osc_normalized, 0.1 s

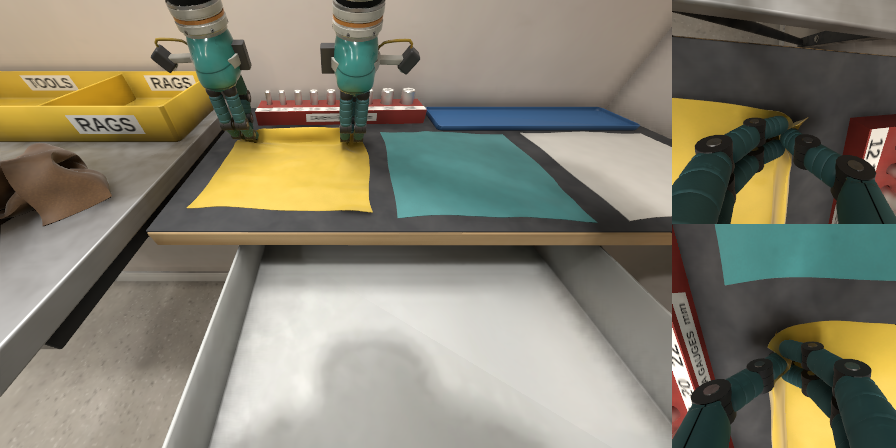R 586 -27 868, 26 -1 -97, -97 0 -26, 0, tips 0 -6 145, 12 4 147, -12 4 147. L 596 162 869, 25 -1 -97, 97 1 25, 0, tips 0 6 146, 12 -5 146, -12 -6 147. Base. Head 0 46. Camera 189 0 1043, 69 0 -72, 0 -100 0

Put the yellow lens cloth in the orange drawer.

[0.000, 0.000, 0.000, 0.000, 0.000, 0.000, 0.64, 0.000, -0.051, 0.005, 0.000, 0.047, 0.005, 0.000, 0.040, 0.005, 0.000, 0.000, 0.000, 0.000, 0.000, 0.000, 0.64, 0.000, 0.057, 0.010, 0.000, -0.047, 0.011, 0.000, -0.046, 0.011, 0.000, 0.000, 0.000, 0.000, 0.000]
